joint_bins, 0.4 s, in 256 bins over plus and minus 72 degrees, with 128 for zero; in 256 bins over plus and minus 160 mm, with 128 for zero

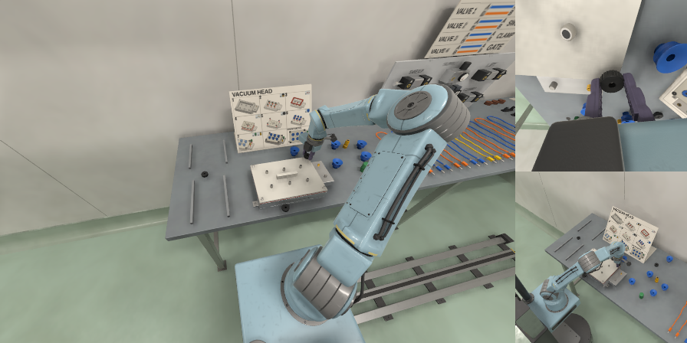R joints 56 41 50 104 -56 63 -113, 524 -185 80, 0 0 -100, 95 31 0, 29. Torso joints 499. Base. Camera 17 168 625, 65 -14 -75, -21 -98 0

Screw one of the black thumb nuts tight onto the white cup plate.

124 126 123 128 133 125 153 74 128 128 128 128
